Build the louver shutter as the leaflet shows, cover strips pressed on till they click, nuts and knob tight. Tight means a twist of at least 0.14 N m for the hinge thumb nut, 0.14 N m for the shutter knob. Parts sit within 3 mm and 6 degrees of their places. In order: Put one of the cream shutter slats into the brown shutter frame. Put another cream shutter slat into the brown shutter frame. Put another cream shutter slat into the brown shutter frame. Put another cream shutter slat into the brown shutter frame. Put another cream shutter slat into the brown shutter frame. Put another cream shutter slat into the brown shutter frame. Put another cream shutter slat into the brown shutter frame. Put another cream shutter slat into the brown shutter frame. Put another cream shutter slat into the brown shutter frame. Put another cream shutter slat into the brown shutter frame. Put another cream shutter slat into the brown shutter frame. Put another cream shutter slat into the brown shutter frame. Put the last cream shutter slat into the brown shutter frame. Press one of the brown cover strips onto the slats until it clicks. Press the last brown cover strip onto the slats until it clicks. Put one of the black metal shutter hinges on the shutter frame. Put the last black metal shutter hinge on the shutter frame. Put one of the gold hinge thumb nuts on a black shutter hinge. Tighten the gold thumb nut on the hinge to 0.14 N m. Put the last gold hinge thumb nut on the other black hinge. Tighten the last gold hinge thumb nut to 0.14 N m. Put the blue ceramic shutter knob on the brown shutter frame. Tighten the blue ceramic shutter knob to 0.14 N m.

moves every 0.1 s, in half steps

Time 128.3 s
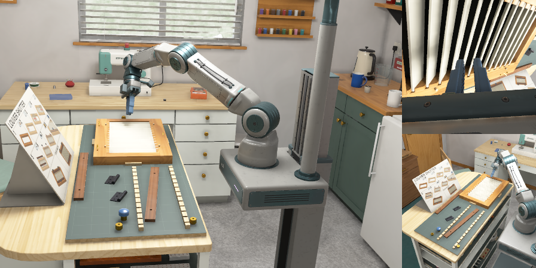C520 R431653724506581442551447432013e488586700

R471510391526444508500
R471510391526446510500
R469510389526446510500
R468510391524446512500
R465508391523448513500e496478401
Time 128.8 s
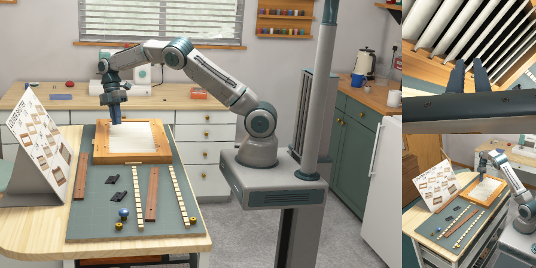C520 R423656696520593469583467456013e484577675

R465508391520448516500e502480404
R464508390520448519500
R462508391519450521500
R461508390516450521500
R459508388514450524500
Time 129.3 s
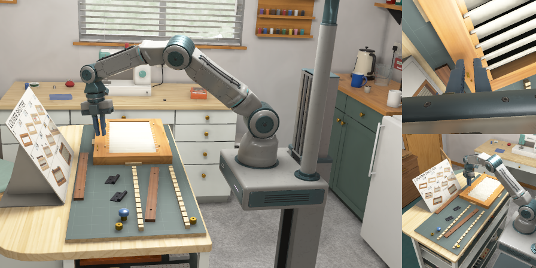C520 R413658667513599493599487494013e486572653

R459512388512454522500
R462526391509464519500
R465540399506474514500
R473544420503484508500e490528455
R482536445e490526466
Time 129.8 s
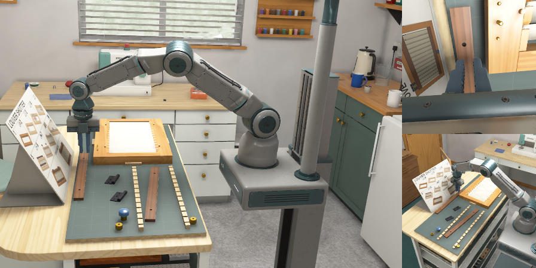C520 R404666643500600501598499519013e486575639

R492522473
R497508492499500501500
hold
hold
R506504473500500500524
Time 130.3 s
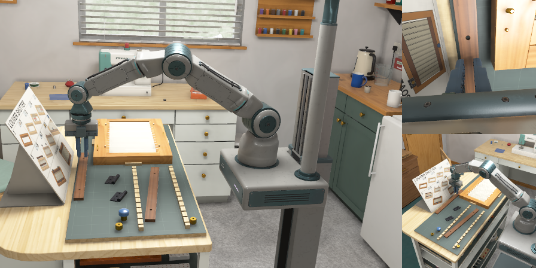C520 R403668640500600501598500520014e485577637

R514510444
R518514419
R518518416
R515526434
R510532457
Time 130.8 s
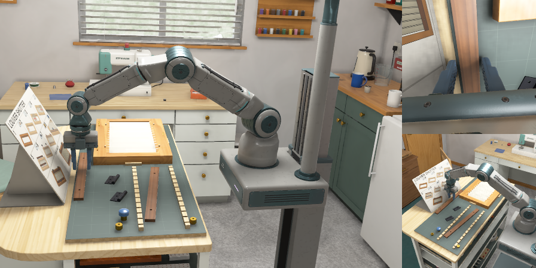C520 R407672623500600501598500520037e487578628

R504522481
R503508494
hold
hold
R500500500500500500463
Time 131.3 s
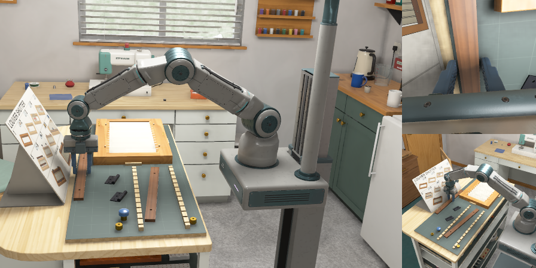C520 R408675621500600500598500520037e487579627

hold
hold
hold
R500494500
R500468500
R500438506
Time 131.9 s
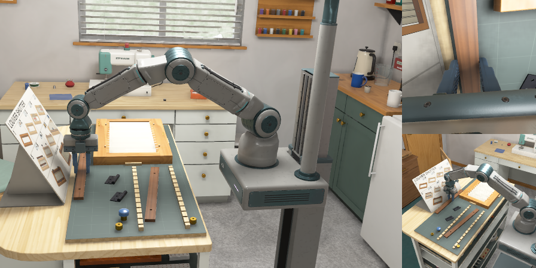C520 R408673621500600501598500520029e488578627

R501420531e522466515
R502424562
R503452596
R504480619
R506500629
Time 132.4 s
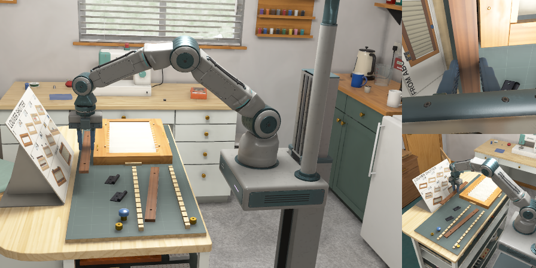C520 R409658639500600501598500520029e491570636

R506502629
R506500629e492494553
R506500629
R506502629
R506502629
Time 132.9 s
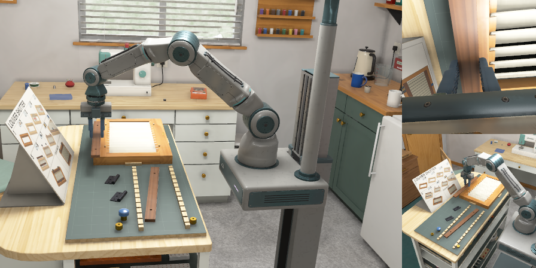C520 R410659672500600501598500520029e490568651

R506500629
R504502622
R503514593e486518542
R502522559
R502518524
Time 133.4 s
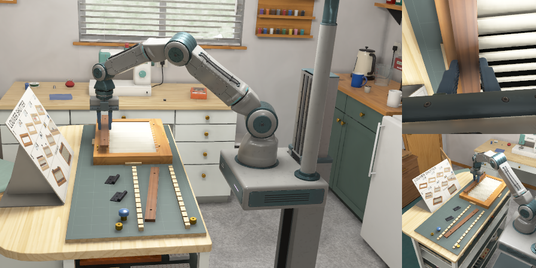C520 R412661697500600500598500520029e486572664

R500506508
R501500501
hold
hold
R501504499
R501508499
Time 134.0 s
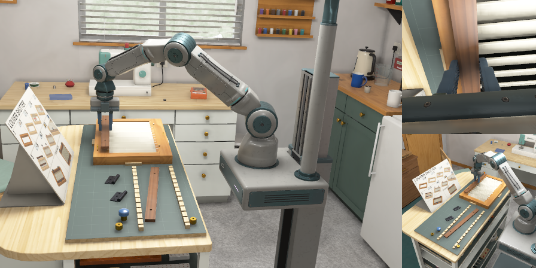C520 R412663699500600501598500520029e486572665

R501512499
R500512500
R500512500
R500512500
R500512500
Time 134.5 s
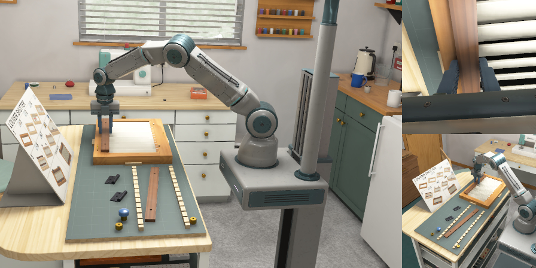C520 R412666699500600501598500520029e485573665

R500510500
R500514500
R500520500
R500524500
R499500501
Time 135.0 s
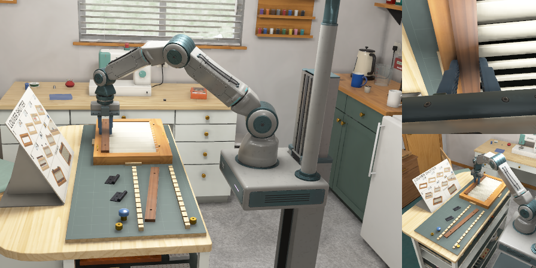C520 R412666699499600501598500520029e485573665

hold
hold
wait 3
R500498500
R500496500
hold
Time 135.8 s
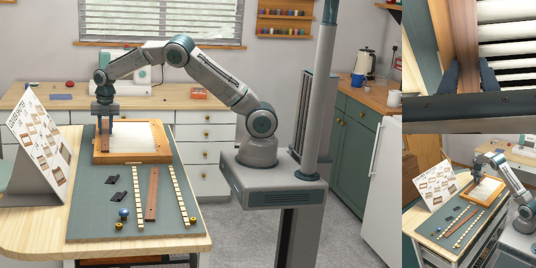C520 R412666699500600501598500520029e486573665

hold
R500496500500500500510
R500496500500500500508
hold
hold
R501486499
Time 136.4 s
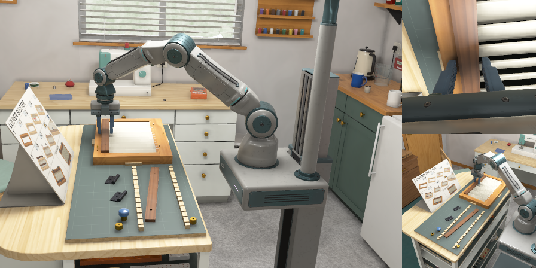C520 R412666699500600501598500520037e486573665

R504460496
R519452474500502500500
R543468439500504500500
R562488413500504500500
R569496403500504500500
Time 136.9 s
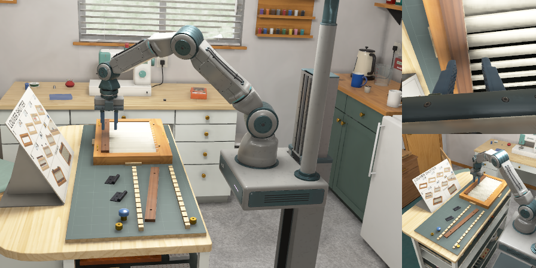C520 R419658688499600501598501518037e494563659

R570500404500506497500e555452444
R569502403500506497500e553458446
R569502403e555460453
R569500403500504500500e558464461
R569500406500506500500e558468464
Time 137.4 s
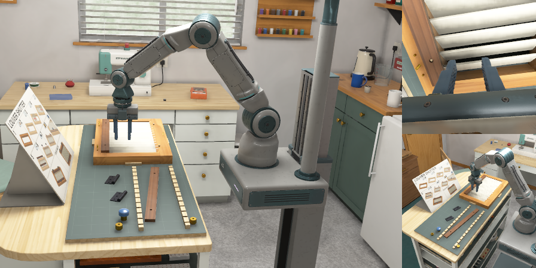C520 R437659663500600501599500514037e508551646

R567502404500506500500
R567502404499504499500
R569502403499504499500
R569502403499506499500
R567504404
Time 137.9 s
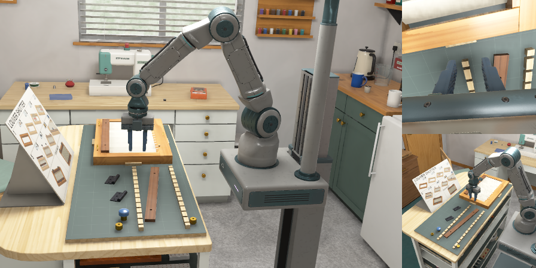C520 R454659638499600500600501509037e522545639

R566514406500504500500
R562530410
R554540424e513506463
R539538446
R524528468
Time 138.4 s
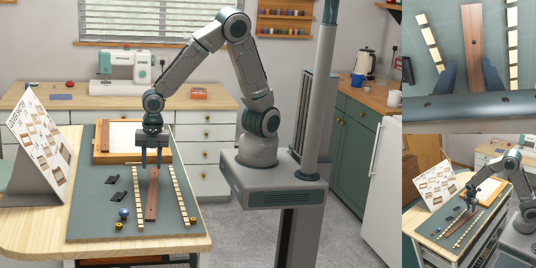C520 R468666617499600500600501507037e528544631

R509514487499502499500
hold
R499498501500500500500
hold
R500500500
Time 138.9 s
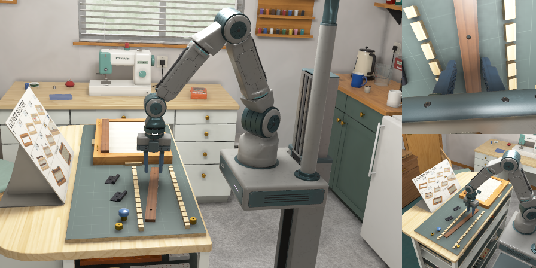C520 R470668615500600500600500506037e528545630

R501504484
R504508460
R506512438
R509516423
R507522430
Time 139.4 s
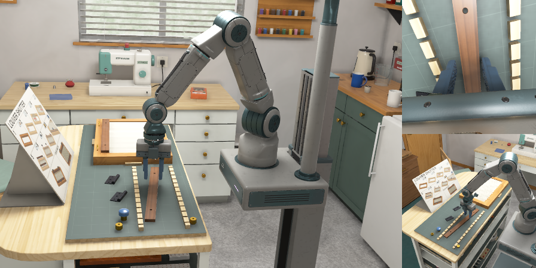C520 R471670604500600500600500506037e527547624

R507528452
R503526476
hold
R501504499
hold
